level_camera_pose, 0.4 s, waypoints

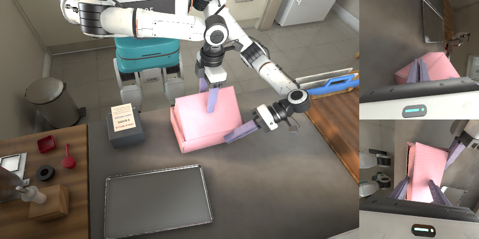R 105 571 464, 3 99 -11, 26 -11 -96, 69. L 190 661 365, -78 58 -22, -56 -82 -16, 6. Base. Camera 1473, 2 83 56, 100 -2 0
R526643366503599489526489404069 L548665341422558478444418484006 B500500500

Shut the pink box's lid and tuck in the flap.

R526647368507597475525474407068 L547665342421558479444418485008
